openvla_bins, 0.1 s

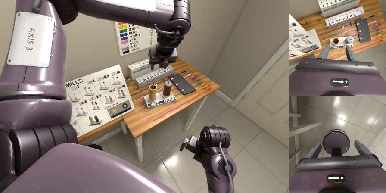R 222 266 548, 0 65 76, 84 41 -36, 110. L 68 -145 601, -6 24 97, 99 -9 8, 53. Base. Head 33 49. Camera 679, 0 -65 -76

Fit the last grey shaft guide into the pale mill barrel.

128 128 128 128 128 128 255 127 128 127 128 128 128 123 128 128 128 128 128
